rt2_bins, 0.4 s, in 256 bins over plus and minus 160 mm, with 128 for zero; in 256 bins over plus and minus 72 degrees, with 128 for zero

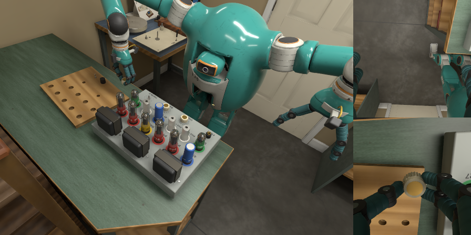R 363 -270 104, 1 2 -100, 0 100 2, 19, tips 0 -17 144, 12 19 146, -12 17 146. L 342 401 273, 0 0 -100, 0 -100 0, 126, tips 0 75 145, 12 -74 147, -12 -74 147. Base. Camera 824 298 650, -59 -35 -73, -61 79 11

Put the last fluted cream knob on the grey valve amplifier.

0 115 195 132 129 128 128 247 128 128 128 128 128 128 128 128 128 128 128 128 128 128 128 0 128 128 128 128 128 128 128 128 128 128 128 128
